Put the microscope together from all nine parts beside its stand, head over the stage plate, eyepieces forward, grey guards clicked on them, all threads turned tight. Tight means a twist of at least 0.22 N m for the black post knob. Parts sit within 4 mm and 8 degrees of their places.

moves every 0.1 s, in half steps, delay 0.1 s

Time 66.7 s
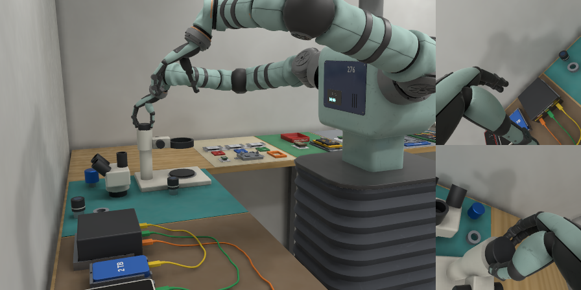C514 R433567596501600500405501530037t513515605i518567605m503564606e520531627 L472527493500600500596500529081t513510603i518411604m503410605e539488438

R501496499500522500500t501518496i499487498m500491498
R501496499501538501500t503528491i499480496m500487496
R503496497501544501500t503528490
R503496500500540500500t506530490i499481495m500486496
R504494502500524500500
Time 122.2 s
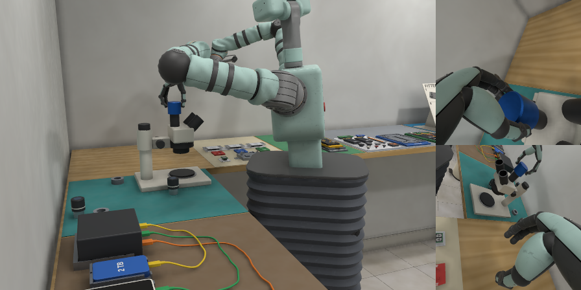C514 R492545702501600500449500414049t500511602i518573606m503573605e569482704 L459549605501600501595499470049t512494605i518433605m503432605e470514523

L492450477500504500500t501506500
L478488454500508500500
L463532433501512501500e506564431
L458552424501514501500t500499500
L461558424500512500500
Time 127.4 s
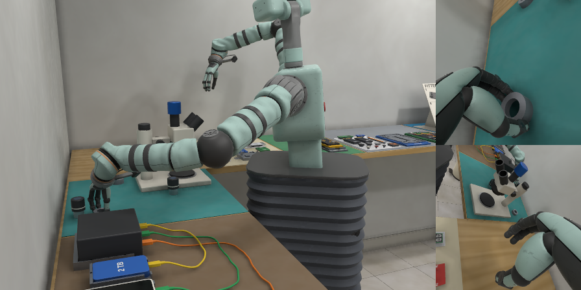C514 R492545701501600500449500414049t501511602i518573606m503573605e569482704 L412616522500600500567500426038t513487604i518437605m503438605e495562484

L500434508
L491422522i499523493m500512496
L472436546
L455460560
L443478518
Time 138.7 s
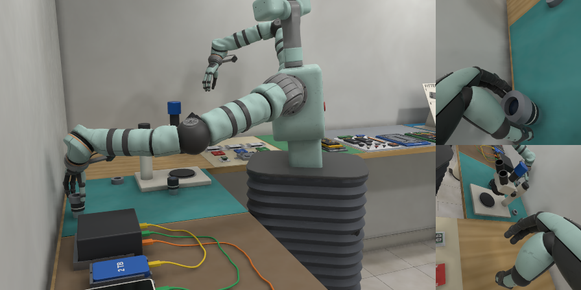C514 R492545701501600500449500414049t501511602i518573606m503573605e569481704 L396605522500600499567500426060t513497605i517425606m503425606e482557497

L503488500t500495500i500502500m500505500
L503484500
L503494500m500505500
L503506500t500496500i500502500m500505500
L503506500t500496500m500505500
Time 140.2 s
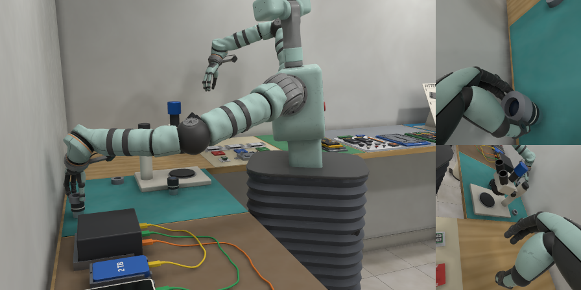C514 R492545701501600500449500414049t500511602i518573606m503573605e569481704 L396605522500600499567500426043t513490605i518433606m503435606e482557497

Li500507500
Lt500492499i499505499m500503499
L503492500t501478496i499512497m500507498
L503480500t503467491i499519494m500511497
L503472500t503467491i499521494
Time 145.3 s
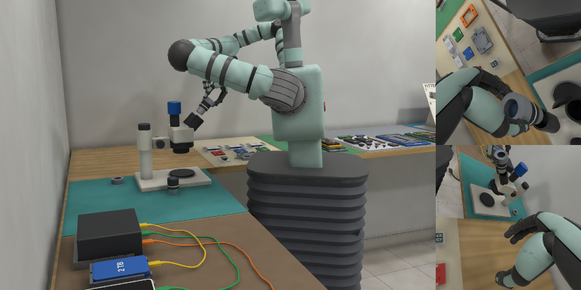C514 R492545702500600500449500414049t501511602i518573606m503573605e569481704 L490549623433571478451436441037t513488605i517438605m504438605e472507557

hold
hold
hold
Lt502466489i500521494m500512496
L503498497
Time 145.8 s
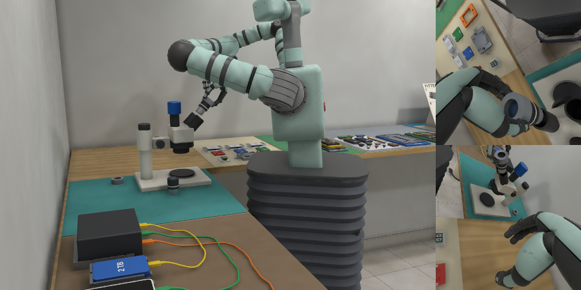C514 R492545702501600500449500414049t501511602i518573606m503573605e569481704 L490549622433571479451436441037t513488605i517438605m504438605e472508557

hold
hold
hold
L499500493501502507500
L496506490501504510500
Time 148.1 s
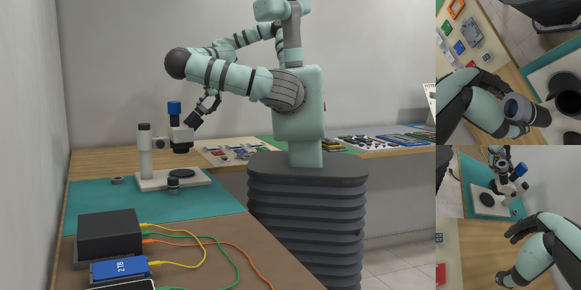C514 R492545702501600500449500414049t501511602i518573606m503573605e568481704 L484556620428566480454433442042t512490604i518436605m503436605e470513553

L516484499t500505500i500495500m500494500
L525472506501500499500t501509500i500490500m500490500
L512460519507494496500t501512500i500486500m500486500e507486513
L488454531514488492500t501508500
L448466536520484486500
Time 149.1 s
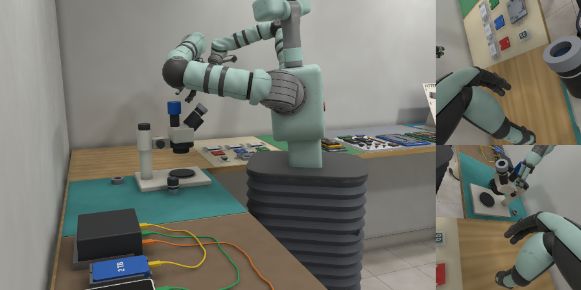C514 R492545701501600500449500414049t501511602i518573606m503573605e568481704 L462546633447583484460459418070t513502604i518420606m503420605e468519554

L395490497524470482500
L396490480525468479500
L398490462522468479500
L404492445519468479500
L415492431517468481500
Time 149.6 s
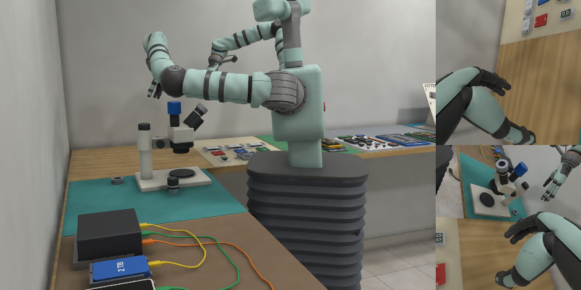C514 R492545702500600500449500414049t500511602i518573606m503573605e569481704 L435545630469595491482484403070t513502604i518420606m503420605e467526550

L424494423515468481500
L431510419512470480500
L440526422510474482500
L448548434507478485500
L459566445506482489500
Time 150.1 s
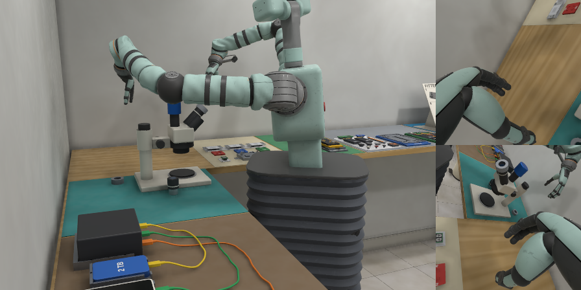C514 R492545701500600500449500414049t501511602i518573606m503573605e569482704 L415549610490599497508498400070t513502604i518420606m503420605e466530540

L470578457503486492500
L477584467502488493500
L484586477502492496500
L489586483502494496500
L492588486
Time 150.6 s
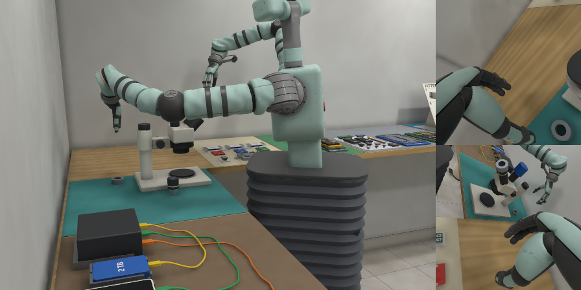C514 R492545701500600500449500414049t501511602i518573606m503573605e569482704 L408572601498600499519500402070t513502604i518420606m503420605e466542534

L495588489501498499500
L499586493501498499500
L500586494500498500500
L502584496
L502580496
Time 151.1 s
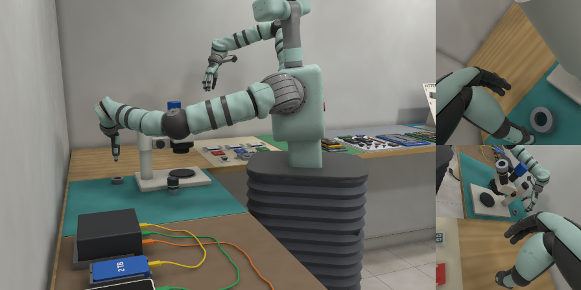C514 R492545701501600500449500414049t500511602i518573606m503573605e569482704 L406597599500600500521500402070t513502604i518420606m503420605e469555535

L503562497
L503540497
L501520499
L501506499
hold
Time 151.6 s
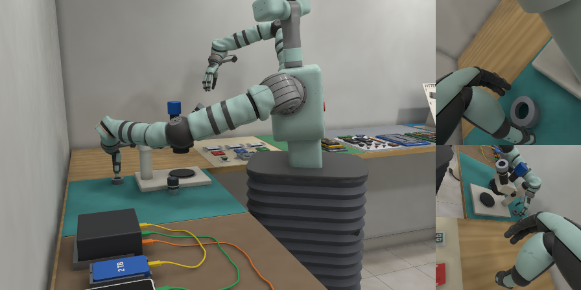C514 R492545702501600500449500414049t501511602i518573606m503573605e569482704 L406611599500600500521500402070t513502604i518420606m503420605e471562538

hold
hold
L503510497t500495500i499504500m500505500
L504522499
L503524500t500495500i500504500
L501520499t500495500i500504500m500505500
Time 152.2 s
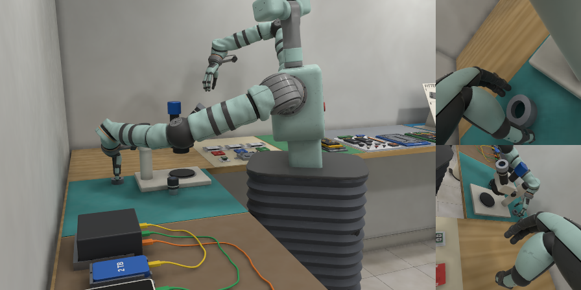C514 R492545701501600500449500414049t501511602i518573606m503573605e569482704 L406614599500600500521500402063t513499605i518423606m503423605e471563539

L503510497t500495500i500504500m500505500
Lt500495500i500504500m500505500
Lt500495500i500504500m500505500
Lt500496500i500504500m500505500
Lt500496500i500504500m500505500
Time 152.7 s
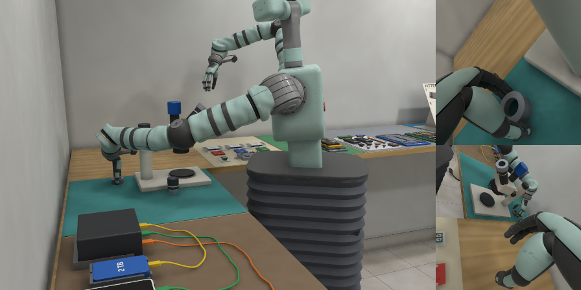C514 R492545702501600500449500414049t501511602i518573606m503573605e569482704 L406617599500600500521500402051t513492605i518428606m503429605e472564541

Lt500496500i500505500m500505500
Lt500496500i500505500m500505500
Lt500496500i500505500m500505500
Lt500501500i500505500m501500500
Lt500494499m500502499
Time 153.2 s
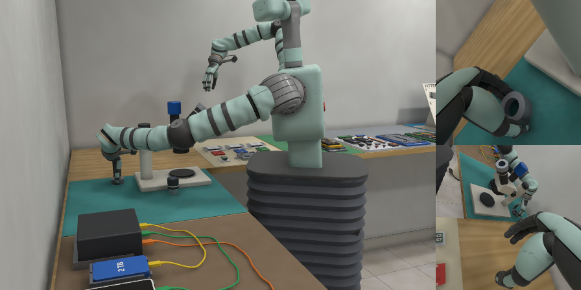C514 R492545702501600500449500414049t501511602i518573606m503573605e569482704 L406617599500600500521500402041t513488605i518434606m503436606e472564541

Lt501481497i500510498m500506498
Lt502469492i499517496m500510497
L503492497t503467490i499520494m501511497
L507478493t503467490i499522494m501513497
L512462483500504500500
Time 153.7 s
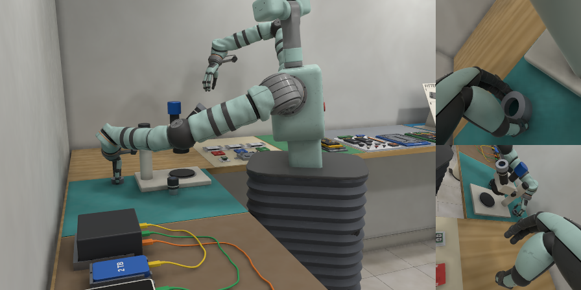C514 R492545702501600500449500414049t500511602i518573606m503573605e569482704 L406617599500600500521500402037t513486604i517436605m503436605e472564540

L528458460500510500500
L545460437501516499500
L557464421501520499500e518502403
L561466417501522499500e522494404
L571466424500524497500
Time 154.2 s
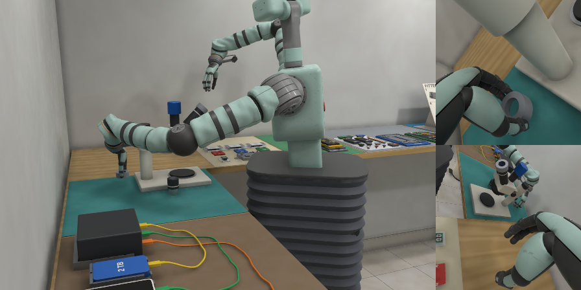C514 R492545701501600500449500414049t501511602i518573606m503573605e569481704 L415607586499600500510500401037t513486605i518436605m503437605e474565521

L579464435500526497500
L588464450500524497500
L594464463500524497500
L600464474500524497500
L602470486500524497500
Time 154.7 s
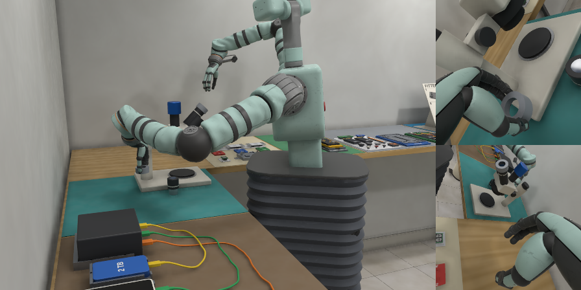C514 R492545701501600500449500414049t501511602i518573606m503573605e569481704 L437598571499600500488500401037t513486605i518436605m503437605e484562498

L598486492500522497500
L586504495500520497500
L554520496500512497500
L523528498
L506522500501502499500
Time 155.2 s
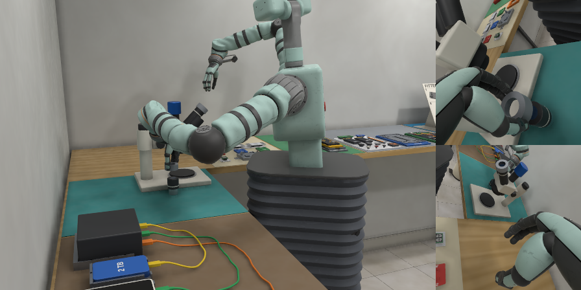C514 R492545701501600500449500414049t501511602i518573606m503573605e568481704 L460596568499600500471499404037t513486605i518436605m503437605e491561488

L503510500
hold
hold
hold
hold
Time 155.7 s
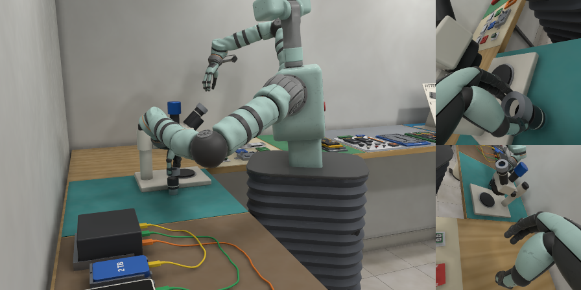C514 R492545701501600500449500414049t501511602i518573606m503573605e568481704 L460600568500600500470500405037t513486605i518436605m503437605e492563488

hold
L500498500
hold
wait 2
L500506497500500503500t503461485i499525492m500514495
L500514497t504459484i499526492m500515495
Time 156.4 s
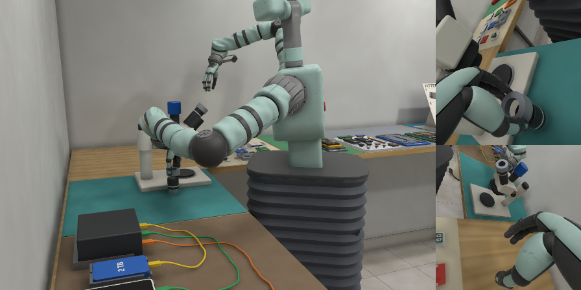C514 R492545701501600500449500414049t501511602i518573606m503573605e568481704 L460600568500600500470500405037t513486605i518436605m503437605e492563488

L500514497500500503500t504459483i500527491
L501512499
L501512499i500527491
L501512499
L503514500
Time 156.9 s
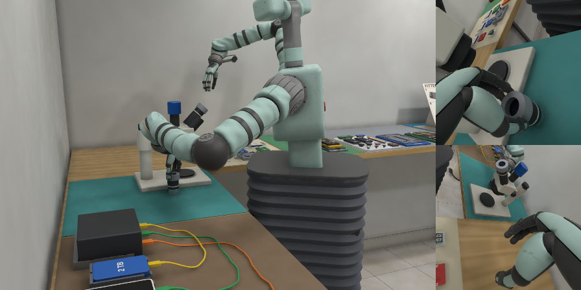C514 R492545701501600500449500414049t500511602i518573606m503573605e568481704 L460604568498600500470499405036t513486605i520436605m503437605e493565488

L503518500
L501524499
L500528497
L500528497
hold
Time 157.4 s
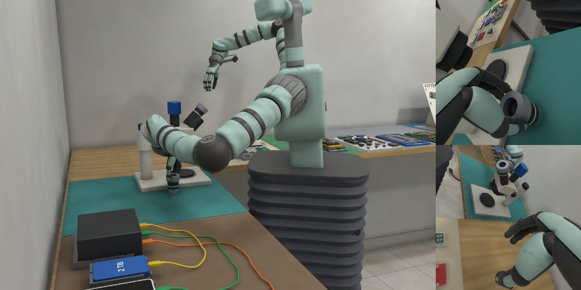C514 R493545701500600500449500414049t501511602i518573606m503573605e568481704 L460606568498600500470500405036t512487604i518437605m503438604e494566489

hold
hold
L500508497t505460484i498525492
L500496497t504462486i498523493m501512497
L500486497t504463487
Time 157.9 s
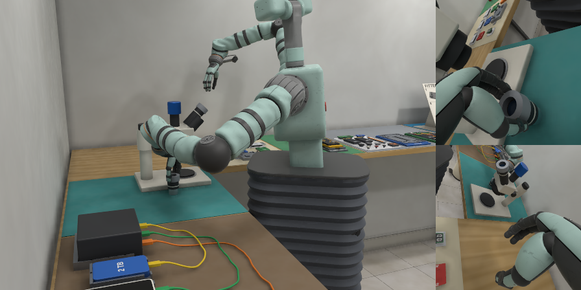C514 R492545701500600500449500414049t501511602i518573606m503573605e568481704 L460606568498600500470499405036t512487604i518437605m502438604e493567489

L501476499t504464488i500523493
L504470499t504465488m501512496
L504474499t503466489i500522494
L504482499
L501490499
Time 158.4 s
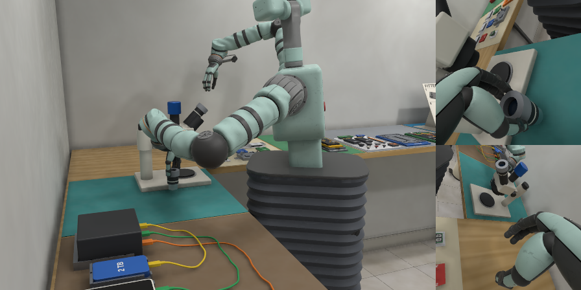C514 R492545701500600500449500414049t501511602i518573606m503573605e569481704 L460601568498600500470499405037t512487604i519437605m503438605e492563488

hold
Lt503467490i498521494
hold
L503496500
hold
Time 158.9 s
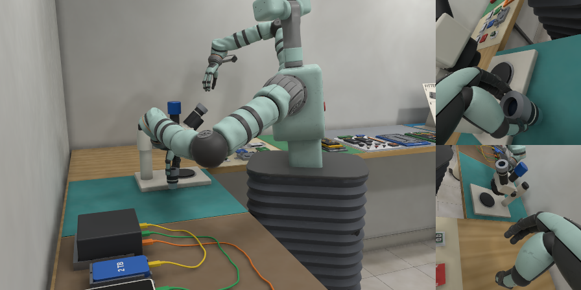C514 R492545701501600500449500414049t501511602i518573606m503573605e568481704 L459601568498600500470499405037t512487604i518437605m503438605e492563488

hold
L503478500
L503458500
L506448500
L507444502500502503500
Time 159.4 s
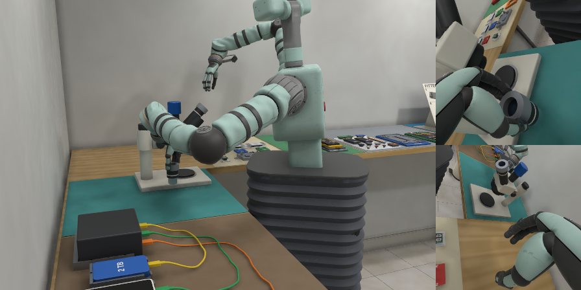C514 R492545701501600500449500414049t501511602i518573606m503573605e568481704 L460595568498600500470499405037t512487604i518437605m503438605e491560487

L508442503e487476504
L510440504500502503500
L511438506500502503500
L514436509498504504500
L518434513497504506500
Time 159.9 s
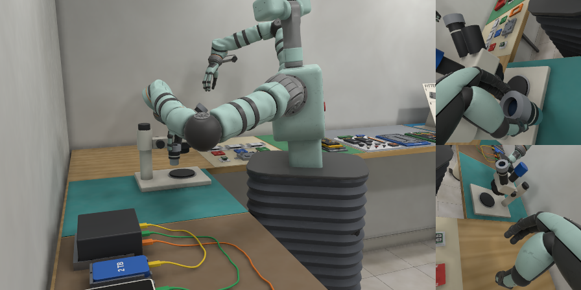C514 R492545701501600500449500414049t501511602i518573606m503573605e568481704 L462579570495600499468498405037t512487604i518437605m503438605e488552487

L522434518496506507500
L526434522496508510500
L532434525497508511500
L537436531494510514500
L544438535491512517500
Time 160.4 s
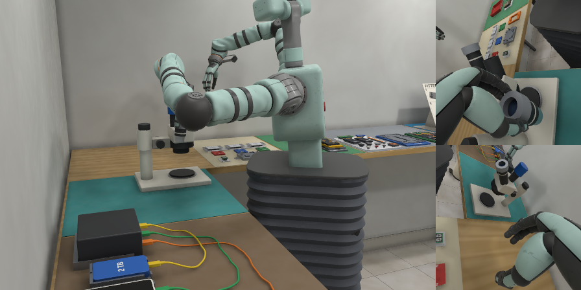C514 R492545701501600500449500414049t501511602i518573606m503573605e568481704 L468561576485599496462490408037t512487604i518437605m503438605e483540490

L553440544491516520500
L558446550490518521500
L565454557487518524500
L572460561484518526500
L575464564482520528500
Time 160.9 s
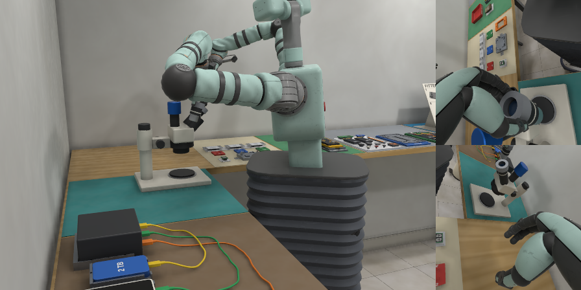C514 R492545701501600500449500414049t501511602i518573606m503573605e568481704 L483547589463592488453470417037t512487604i518437605m503438605e473524506

L575468564481520526500e488420624
L569474564480520528500e504422629
L557486559478520529500e517432622
L524514540480516522500
L492536521485512517500
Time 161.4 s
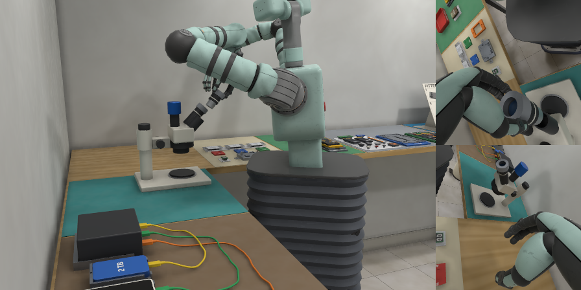C514 R492545702501600500449500414049t500511602i518573606m503573605e568481704 L499541607437575479451441436037t512487604i518437605m503438605e472501541

L477538502
L478526491499502501500
L485514490
hold
L504498499
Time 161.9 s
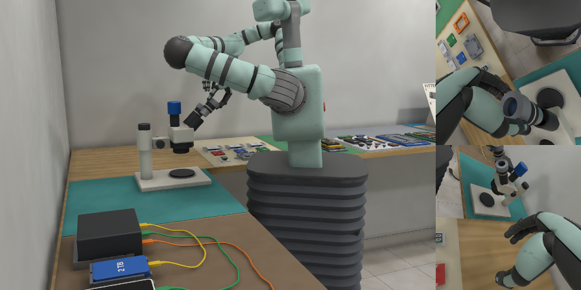C514 R492545701501600500449500414049t500511602i518573606m503573605e568481704 L494549607433571478452436441037t512487604i518437605m503438605e471505545

hold
hold
hold
hold
hold
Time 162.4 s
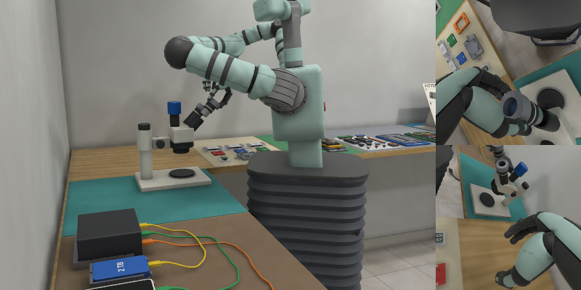C514 R492545702501600500449500414049t500511602i518573606m503573605e568481704 L494549608433571478451436441037t512487604i518437605m503438605e471505545

L502498496
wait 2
L502496496
Lt502467490i500521494
hold
L502498496501500501500
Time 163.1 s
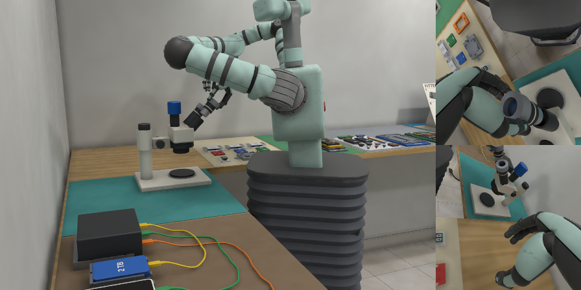C514 R492545702501600500449500414049t501511602i518573606m503573605e568481704 L494549607433571478451436441037t512487604i518437605m503438605e471505545

L497504494503504503500
L493510490504506504500
L492510491
L493508493
L492506494
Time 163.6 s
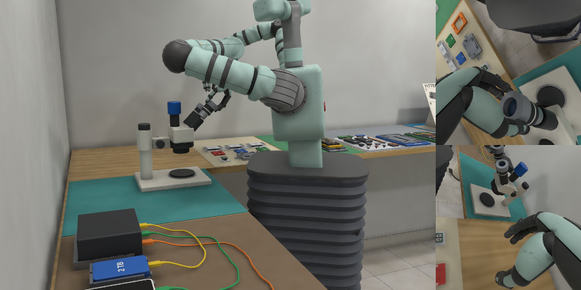C514 R492545702500600500449500414049t501511602i518573606m503573605e568481704 L493552606431570481451436441037t511487604i519437605m503438605e470508543

L492506494
L492508494
L490510493
L490510493t505467490
L492508494
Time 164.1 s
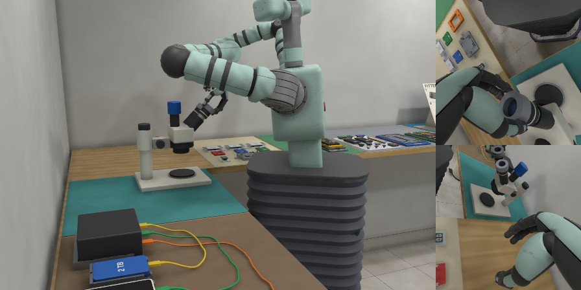C514 R492545702500600500449500414049t501511602i518573606m503573605e568481704 L490555605431570481451436441037t510487604i519437605m503438605e469512541

L496502496
hold
hold
hold
hold
Le506478497
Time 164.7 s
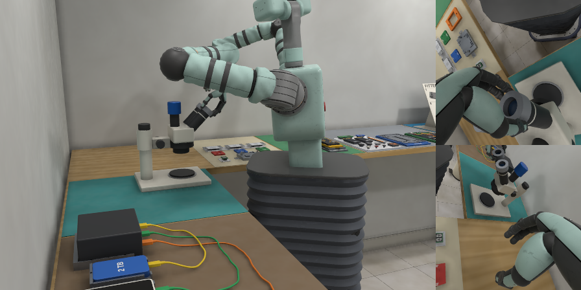C514 R492545702500600500449500414049t501511602i518573606m503573605e568481704 L488556605431570481451436441037t511487604i519437605m503438605e468513540

Le514454492
Lt505470491i498519495m501511496e519446491
Lt502486498i499508499m500505499e513462490
Lt499500500i500499500m500499500
Lt499501500
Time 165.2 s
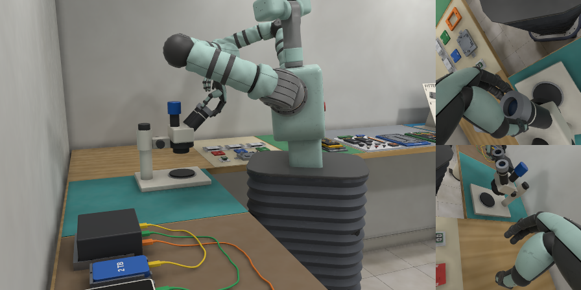C514 R492545702500600500449500414049t501511602i518573606m503573605e568481704 L488556605431570481451436441037t512487604i519437605m503438605e471503538

L500498497501500501500t499502500i500499500m500498500
Lt500502500i500499500m500498500
Lt500503500i500497500m500496500
L510490499t500508500i500490500m500491500
L524476502t501508500i499486500m501490500
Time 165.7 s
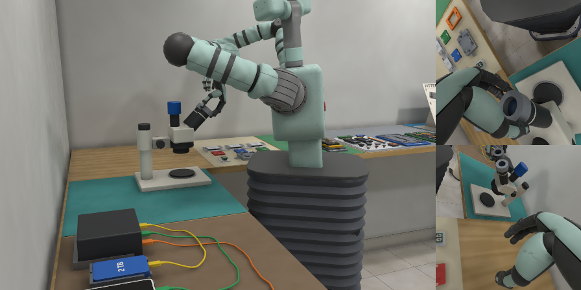C514 R492545702501600500449500414049t501511602i518573606m503573605e568481704 L488556605430569482452436441044t512490604i519434605m503434605e472503538

L535458505t501506500i499491500
L541440508i499498500
L545430510
L545428510
L535440508t500499500
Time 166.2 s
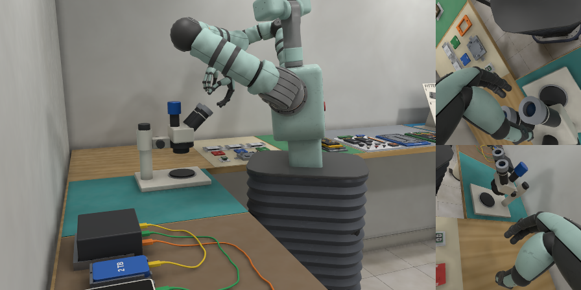C514 R492545702501600500449500414049t501511602i518573606m503573605e568481704 L497544607430569481452436441061t512498604i518423606m504424605e478491542

L523460503
L513476499
L506486497e511488500
L503494497e509490497
hold
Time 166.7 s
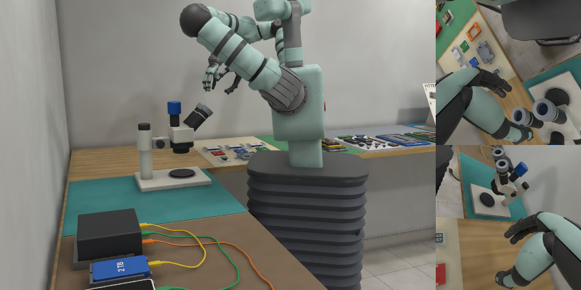C514 R492545702501600500449500414049t500511602i518573606m503573605e568481704 L503534609430569481452436441060t512497604i518424606m504424605e483483543

hold
hold
hold
hold
hold
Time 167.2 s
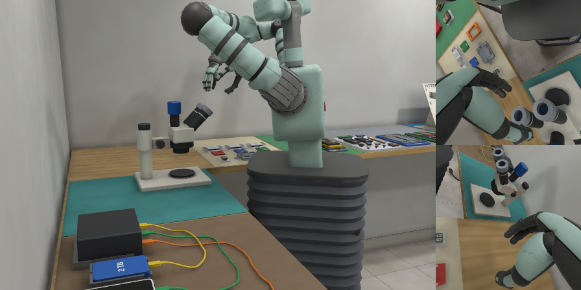C514 R492545702500600500449500414049t501511602i518573606m503573605e568481704 L503534609430569481452436441060t512497604i518424606m504424605e484482543

hold
hold
hold
hold
hold
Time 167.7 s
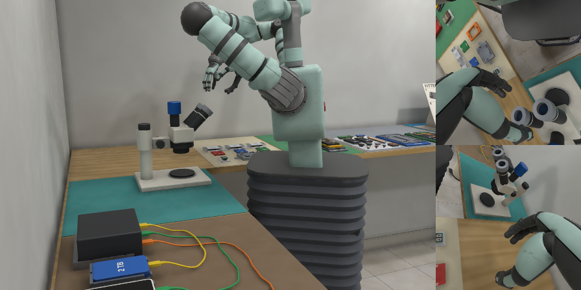C514 R492545702501600500449500414049t501511602i518573606m503573605e568481704 L503534609430569481452436441060t512497604i518424606m504424605e484482543

done
